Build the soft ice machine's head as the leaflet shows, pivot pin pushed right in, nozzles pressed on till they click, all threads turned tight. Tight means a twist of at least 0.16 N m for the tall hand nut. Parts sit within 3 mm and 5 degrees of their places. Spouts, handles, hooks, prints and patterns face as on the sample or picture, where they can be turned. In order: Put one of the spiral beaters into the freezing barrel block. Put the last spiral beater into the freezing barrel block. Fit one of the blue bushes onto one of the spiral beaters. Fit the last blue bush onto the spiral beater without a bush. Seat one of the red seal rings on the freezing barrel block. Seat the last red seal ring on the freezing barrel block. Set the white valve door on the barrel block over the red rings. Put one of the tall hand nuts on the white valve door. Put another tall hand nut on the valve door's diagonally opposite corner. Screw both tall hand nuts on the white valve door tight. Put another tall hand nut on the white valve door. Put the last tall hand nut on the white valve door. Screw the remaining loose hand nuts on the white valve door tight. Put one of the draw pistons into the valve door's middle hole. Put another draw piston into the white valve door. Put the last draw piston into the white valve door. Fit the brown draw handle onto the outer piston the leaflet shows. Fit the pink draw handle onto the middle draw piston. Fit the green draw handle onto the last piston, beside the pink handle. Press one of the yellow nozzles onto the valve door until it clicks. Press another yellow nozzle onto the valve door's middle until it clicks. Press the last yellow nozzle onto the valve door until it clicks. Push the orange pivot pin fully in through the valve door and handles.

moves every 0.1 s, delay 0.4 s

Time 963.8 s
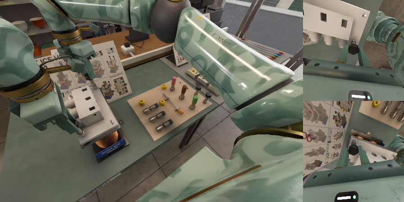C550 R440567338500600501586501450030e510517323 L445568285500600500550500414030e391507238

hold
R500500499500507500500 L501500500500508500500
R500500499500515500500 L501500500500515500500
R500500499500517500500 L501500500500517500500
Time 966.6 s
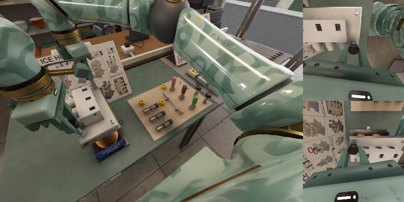C550 R440567338500600500571500430029e510517323 L446568285500600500534500406029e392506238

L500500500500509500500
L500500500500511500500
L500499500500511500500
L500499500500507500500
hold
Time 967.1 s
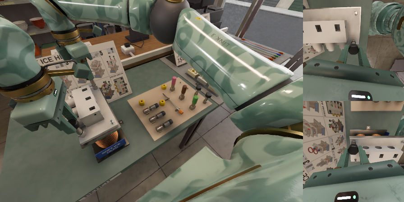C550 R440567338500600500571500430029e510517323 L446568285500600500528500404029e392506238

hold
R501500500500506500500 L500499500500505500500
R501500500500512500500 L500499500500509500500
R500499500500515500500 L500499500500511500500
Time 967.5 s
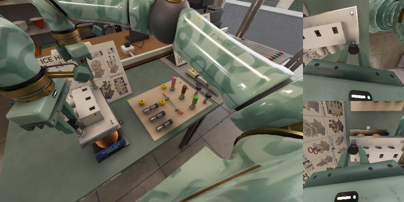C550 R440567338500600500571500430029e510517323 L446568285500600500518500402029e392505238

R500499499500515500500 L500500500500511500500
L500500500500508500500
R500499500500505500500
hold
